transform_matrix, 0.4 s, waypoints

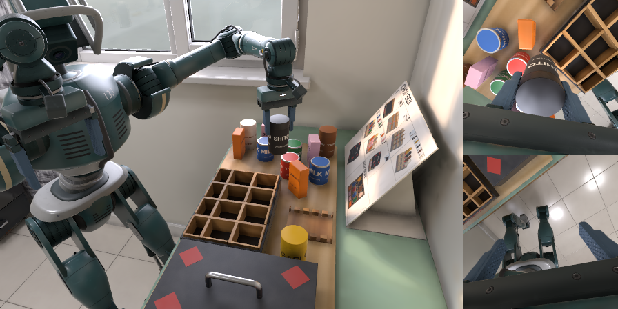R 314 -161 342, 0 0 -100, 0 -100 0, 110. L 439 353 215, 1 1 -100, -63 -78 -1, 56. Base. Camera 832 -353 638, -53 66 -53, 80 60 -5
right matrix: 1.000 0.000 0.000 0.314 0.000 -1.000 -0.001 -0.161 0.000 0.001 -1.000 0.342; gripper: 0.110
left matrix: 0.776 -0.631 0.007 0.439 -0.631 -0.775 0.013 0.353 -0.003 -0.015 -1.000 0.215; gripper: 0.056
base: 0.000 0.000 0.000

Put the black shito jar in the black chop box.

right matrix: 1.000 0.000 0.000 0.314 0.000 -1.000 0.000 -0.161 0.000 0.000 -1.000 0.342
left matrix: 0.776 -0.631 0.007 0.451 -0.631 -0.776 0.005 0.249 0.002 -0.008 -1.000 0.165; gripper: 0.046
